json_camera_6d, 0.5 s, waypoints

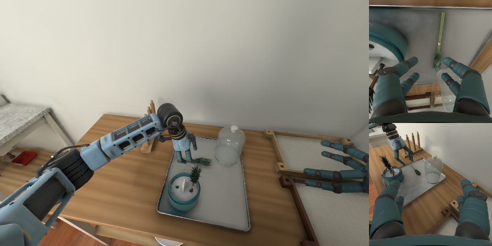R 362 105 395, -56 -8 83, 75 -46 47, 112, tips 19 -66 131, 19 66 131, -19 66 131, -19 -66 131. L 22 129 609, 31 68 67, 17 -73 66, 47, tips 19 31 131, 19 -31 131, -19 -32 131, -19 31 131. Base. Camera 605, 0 -75 -66
{"right": {"position": [0.362, 0.105, 0.395], "rotation": [-0.346, -0.884, -0.314, 0.755, -0.461, 0.467], "gripper": 0.112, "thumb": [0.019, -0.066, 0.131], "index": [0.019, 0.066, 0.131], "middle": [-0.019, 0.066, 0.131], "ring": [-0.019, -0.066, 0.131]}, "left": {"position": [0.022, 0.129, 0.609], "rotation": [-0.935, 0.092, 0.342, 0.171, -0.728, 0.664], "gripper": 0.047, "thumb": [0.019, 0.031, 0.131], "index": [0.019, -0.031, 0.131], "middle": [-0.019, -0.032, 0.131], "ring": [-0.019, 0.031, 0.131]}, "base": [0.000, 0.000, 0.000]}

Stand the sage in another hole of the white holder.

{"right": {"position": [0.362, 0.106, 0.394], "rotation": [-0.346, -0.884, -0.315, 0.754, -0.462, 0.467], "gripper": 0.112, "thumb": [0.019, -0.066, 0.131], "index": [0.019, 0.066, 0.131], "middle": [-0.019, 0.066, 0.131], "ring": [-0.019, -0.066, 0.131]}, "left": {"position": [0.059, 0.140, 0.655], "rotation": [-0.983, -0.120, 0.142, 0.183, -0.768, 0.614], "gripper": 0.046, "thumb": [0.019, 0.031, 0.130], "index": [0.019, -0.031, 0.131], "middle": [-0.019, -0.032, 0.131], "ring": [-0.019, 0.031, 0.131]}, "base": [0.000, 0.000, 0.000]}
